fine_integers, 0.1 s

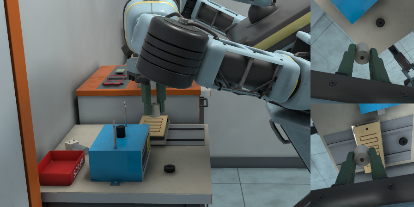R 423 -118 998, 2 0 -100, 100 0 2, 25. L 399 135 990, 1 -1 -100, -81 -58 0, 25. Base. Camera 291 1144 1290, 10 -96 -27, -100 -9 -4
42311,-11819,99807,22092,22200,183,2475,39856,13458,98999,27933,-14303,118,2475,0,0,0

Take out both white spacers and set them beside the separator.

38517,-15356,99649,22226,22155,89,0,37347,13869,95369,28934,-12104,-7,0,9,0,0
